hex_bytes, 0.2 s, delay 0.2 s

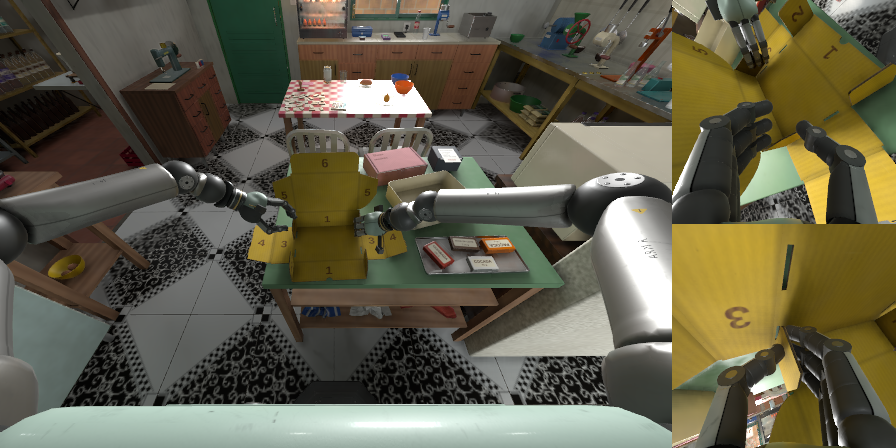R 92 624 524, -40 78 48, -92 -31 -25, 0, tips 0 -7 144, 23 9 147, 0 9 147, -23 8 147. L -158 533 480, 73 67 12, -42 58 -70, 27, tips 0 23 145, 23 -22 147, 0 -21 147, -23 -22 147. Base. Head 0 49. Camera 664, 0 75 66, 100 0 0

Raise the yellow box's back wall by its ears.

800800800800800800FFF8008008008008008008008008008008008008117E98298698D466FE158007F17F380080D7FA80080080080080C7FA800800800800800
